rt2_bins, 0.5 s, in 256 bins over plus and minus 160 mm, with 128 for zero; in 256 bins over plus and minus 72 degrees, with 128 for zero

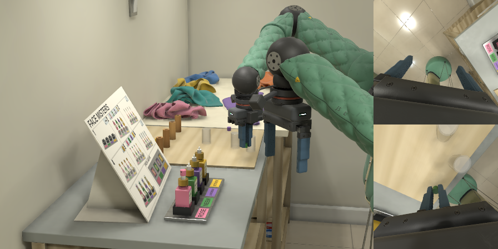R 536 -175 58, 0 0 -100, -72 -69 0, 14. L 394 517 237, 0 0 -100, 57 -82 0, 110. Camera 372 1767 642, 17 -95 -26, -98 -18 -1

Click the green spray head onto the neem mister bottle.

0 152 213 155 128 128 136 255 129 128 127 128 128 128 0
